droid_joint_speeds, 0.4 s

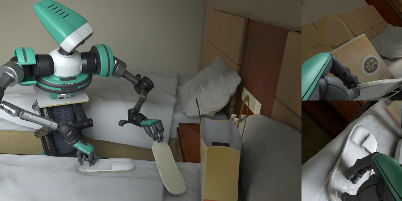R joints 102 39 -115 111 -123 30 -162, 460 -11 19, -2 -4 -100, 36 93 -4, 24, tips 15 27 125, 23 66 125, 6 66 125, -10 40 66, -21 39 59. L joints 30 59 -38 117 137 57 -82, 628 296 159, 74 18 -65, -63 -16 -76, 0, tips 14 -35 124, 23 -46 124, 6 -47 126, -10 -43 56, -22 -42 51. Torso joints 68. Camera 1709 -420 819, -81 49 -34, 50 86 5

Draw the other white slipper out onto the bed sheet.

[0.00, 0.00, 0.00, 0.00, 0.00, 0.00, 0.00, 0.75, 0.000, 0.000, 0.000, 0.000, 0.000, 0.000, 0.000, 0.000, 0.000, 0.000, 0.000, 0.000, 0.000, 0.000, 0.000, -0.17, -0.11, -0.11, -0.06, -0.34, 0.08, 0.18, 1.00, 0.000, 0.000, 0.000, 0.000, 0.000, 0.000, 0.000, 0.000, 0.000, 0.000, 0.000, 0.000, 0.000, 0.000, 0.000, 0.000]
